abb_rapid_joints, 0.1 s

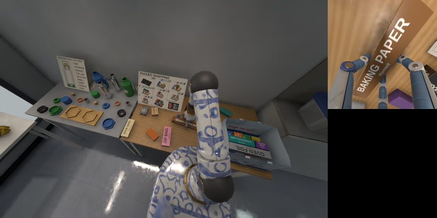R joints -24 51 -14 111 31 21 -7, 472 89 38, 1 -1 -100, 99 -11 1, 61, tips 0 -39 152, 32 20 151, -33 20 151. Torso joints 576. Base. Camera 9 169 849, 55 14 -82, 26 -97 0
MoveAbsJ [-24.4,51.2,-14.2,111.3,30.7,20.6,-7.5], vmax, fine, tool0;
g_MoveTo 60.8;
Set_thumb [0.0,-39.2,152.0];
Set_index [32.2,19.8,151.1];
Set_middle [-32.5,20.0,151.4];
Set_torso [575.9];
Set_base [0.0,0.0,0.0];

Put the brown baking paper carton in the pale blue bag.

MoveAbsJ [-24.4,51.3,-14.1,111.2,30.7,20.6,-7.5], vmax, fine, tool0;
g_MoveTo 44.6;
Set_thumb [0.0,-29.1,150.5];
Set_index [29.0,13.2,152.3];
Set_middle [-28.4,13.4,152.7];
Set_base [-0.1,-0.1,0.0];
